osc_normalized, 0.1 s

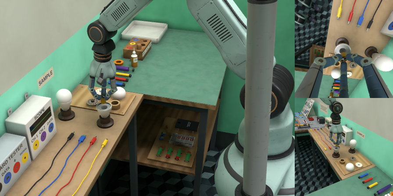R 525 47 126, 8 0 -100, 99 9 8, 13, tips 0 -14 147, 12 7 147, -13 7 146. Camera -241 869 828, 48 -69 -54, -82 -57 0

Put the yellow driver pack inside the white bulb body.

[-0.004, -0.005, -0.043, 0.000, 0.000, 0.000, 1.00, 0.000, 0.000, 0.000, 0.000, 0.000, 0.000, 0.000, 0.000, 0.000]
